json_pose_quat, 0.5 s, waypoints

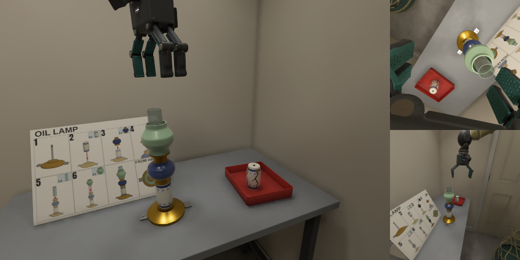R 751 -4 417, 1 0 -100, 96 27 1, 112. Base. Camera 352 82 422, 88 -36 -30, -39 -92 -5
{"arm": {"position": [0.751, -0.004, 0.417], "rotation": [0.005, 0.604, 0.797, 0.005], "gripper": 0.112}, "base": [0.000, 0.000, 0.000]}

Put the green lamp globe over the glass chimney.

{"arm": {"position": [0.739, -0.003, 0.404], "rotation": [0.002, 0.603, 0.797, 0.002]}}
